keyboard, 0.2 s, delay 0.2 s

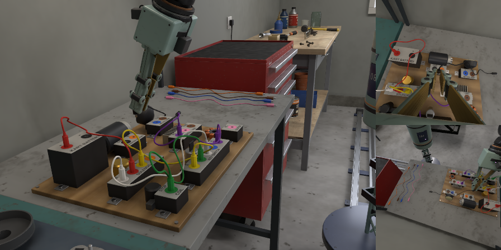R -131 242 840, -40 89 22, 43 -3 90, 11. Base. Camera 397, -2 34 94, 100 5 0

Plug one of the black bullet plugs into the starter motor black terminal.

> a3 f16 s1 j1 x10
